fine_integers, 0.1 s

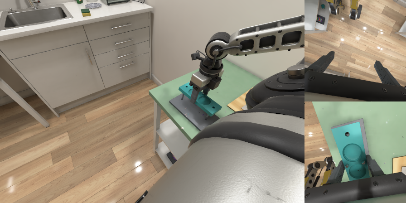R 250 -440 95, 0 0 -100, -12 -99 0, 58. L 353 197 362, 0 0 -100, 0 100 0, 110. Base. Head -42 49. Camera 99 -52 489, 49 -44 -75, -67 -74 0
24978,-44021,9459,-31319,1864,-1,5782,35253,19710,36220,-31,31416,-17,11000,0,0,0,-7305,8513

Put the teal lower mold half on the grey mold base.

25311,-43667,9503,-31304,1872,-47,4764,35215,19720,36231,-30,31414,-20,11000,-7,0,2,-7310,8513
